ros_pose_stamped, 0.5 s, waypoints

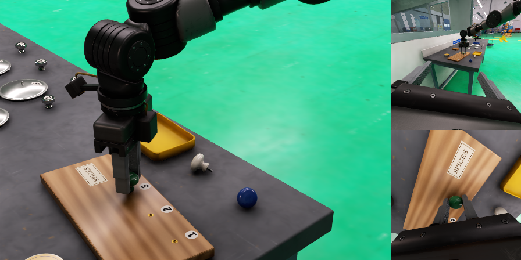R 647 -525 41, 0 0 -100, -85 -52 0, 31. L 442 82 206, 44 -89 -7, -87 -41 -26, 110. Camera 1110 162 586, -57 -66 -49, -75 66 0
right_pose: {position: {x: 0.6474, y: -0.5250, z: 0.0408}, orientation: {x: -0.872, y: 0.489, z: 0.000, w: 0.000}}
right_gripper: {position: 0.0306}
left_pose: {position: {x: 0.4419, y: 0.0819, z: 0.2059}, orientation: {x: 0.564, y: -0.465, z: 0.622, w: 0.279}}
left_gripper: {position: 0.1100}

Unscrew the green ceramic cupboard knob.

right_pose: {position: {x: 0.6470, y: -0.5255, z: 0.0410}, orientation: {x: -0.988, y: 0.155, z: 0.000, w: 0.000}}
right_gripper: {position: 0.0456}
left_pose: {position: {x: 0.4419, y: 0.0818, z: 0.2059}, orientation: {x: 0.564, y: -0.465, z: 0.622, w: 0.279}}
